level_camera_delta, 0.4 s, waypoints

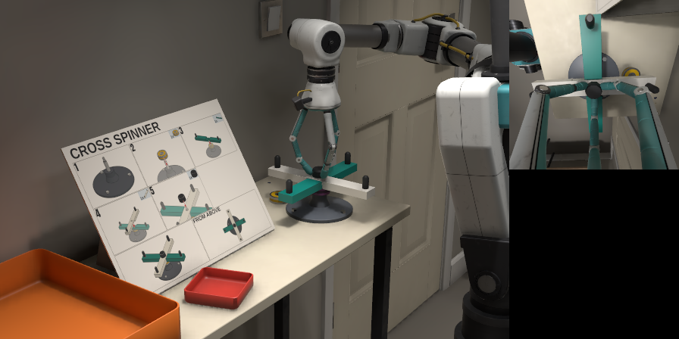R 136 582 1654, 0 100 0, -33 0 94, 26, tips 0 -20 199, 16 11 199, -16 10 199. Base. Camera 1476, 0 33 94, 100 1 0

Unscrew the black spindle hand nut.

R501499498499375500486t500518495i481481490m520485492 B500500500
